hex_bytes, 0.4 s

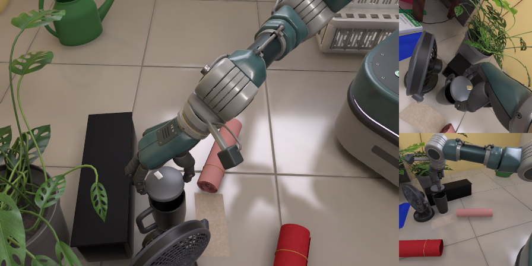R -62 566 339, -2 100 -1, -98 -2 -21, 66, tips 15 7 124, 24 87 126, 6 88 125, -10 43 56, -22 42 51. Camera 743, 0 78 62, 100 0 0

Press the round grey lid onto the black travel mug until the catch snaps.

7F07E59928008007FF76B800800800800800800800800800800800800800800800
